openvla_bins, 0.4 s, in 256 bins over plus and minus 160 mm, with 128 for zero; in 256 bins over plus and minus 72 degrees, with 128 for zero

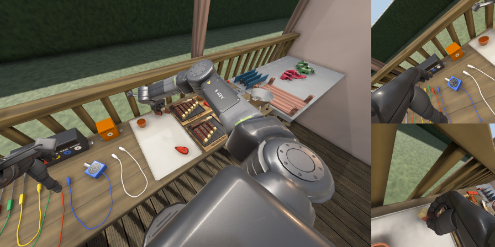R -185 -86 805, -3 65 76, 24 -73 64, 14, tips 16 33 124, 23 62 125, 6 62 126, -10 40 63, -21 40 56. L -384 140 361, -3 65 76, 65 59 -48, 96, tips 15 12 123, 21 -106 124, 4 -106 125, -13 -107 122, -28 -104 102. Base. Head -41 47. Camera 611, 3 -65 -76

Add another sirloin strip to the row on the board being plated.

135 107 100 128 133 135 1 128 128 128 128 128 128 128 128 128 128 128 126 128 128 127 128 128 128 128 128 128 255 128 128 128 128 128 128 128 128 128 128 128 128 128 128 128 128 128 128 128 128
